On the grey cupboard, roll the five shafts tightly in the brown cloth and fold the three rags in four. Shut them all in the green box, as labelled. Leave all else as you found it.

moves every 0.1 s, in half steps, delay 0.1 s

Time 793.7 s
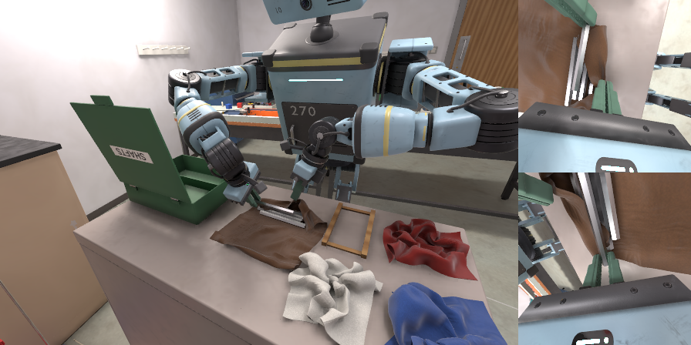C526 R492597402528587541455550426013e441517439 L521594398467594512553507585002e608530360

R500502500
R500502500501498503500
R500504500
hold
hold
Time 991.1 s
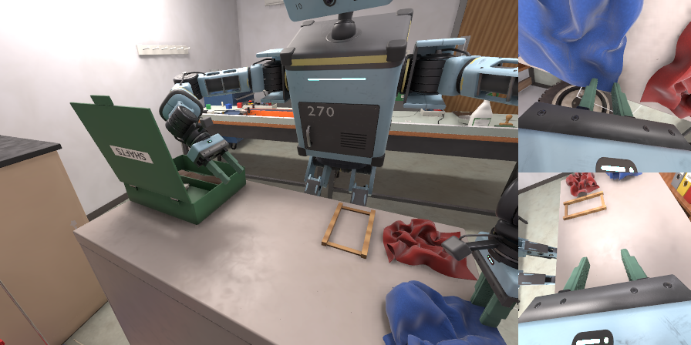C526 R479572396568564463452500412057e429521490 L593603315500600500533500594027e652520355

L500506500500500500497
hold
L502506501500500500495
hold
L502506501500500500496
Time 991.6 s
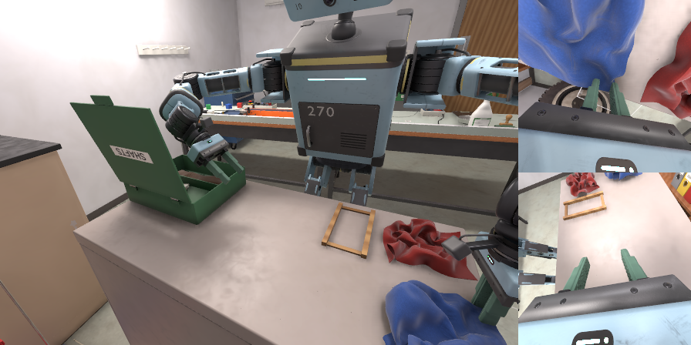C526 R479572396568564463452500412057e429521490 L593603315500600499533501594020e652520355

hold
L500506500500500500495
hold
L500508500500500500496
hold
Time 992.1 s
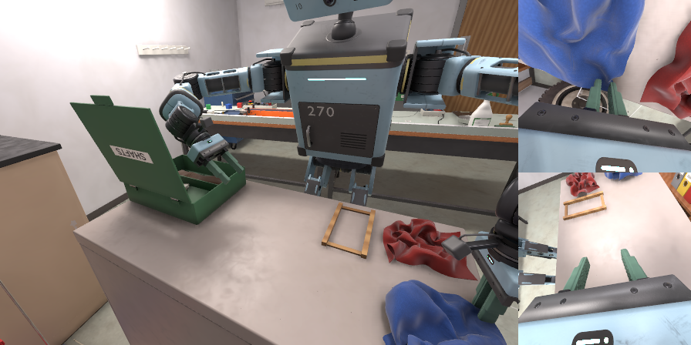C526 R479572396568564463452500412057e429521490 L593603315500600499533501595013e652520355

L500506500
hold
L500506500501502498495
hold
L502506501500500500500
hold
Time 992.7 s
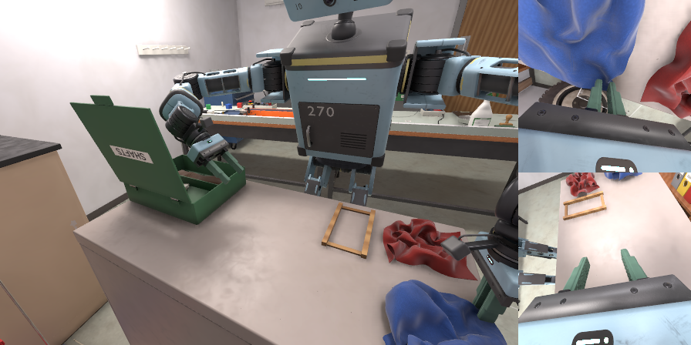C526 R479572396568564463452500412057e429521490 L593603315500600500533500594011e652520355

L500506500500500500494
hold
L502506501500500500495
L502508501502500501495
L500506500502500501495
hold
